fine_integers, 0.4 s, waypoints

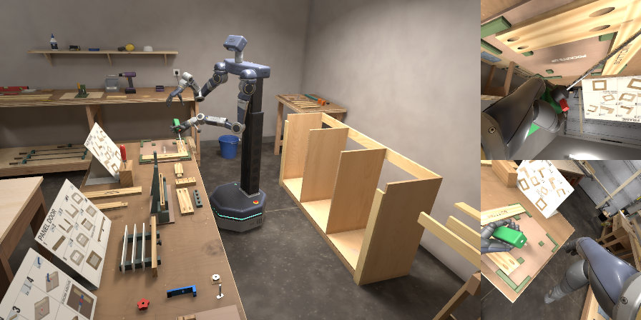R 462 -243 305, 0 0 -100, 100 0 0, 96, tips 15 -12 123, 21 106 124, 4 106 125, -13 107 122, -28 104 102. L 567 -60 177, 98 2 20, -18 51 84, 0, tips 17 -35 120, 20 -51 123, 5 -43 120, -12 -48 119, -29 -64 109. Base. Camera 1210 2022 924, -47 -78 -42, -86 50 3
46199,-24322,30499,-22194,-22187,-1,9600,1493,-1202,12307,2112,10564,12424,394,10632,12533,-1255,10667,12163,-2816,10435,10223,56714,-6037,17673,6907,12446,8743,0,1679,-3531,11981,2049,-5061,12256,505,-4320,11967,-1169,-4761,11928,-2871,-6357,10930,0,0,0

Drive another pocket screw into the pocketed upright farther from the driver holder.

46142,-24272,30518,-22205,-22198,1,9600,1492,-1200,12307,2113,10562,12425,393,10631,12533,-1256,10666,12164,-2816,10434,10224,60811,2561,20460,4442,13178,8784,0,1780,-6132,10883,1979,-3407,11551,506,-4314,11936,-1170,-4778,11937,-2732,-6264,10915,0,10,2
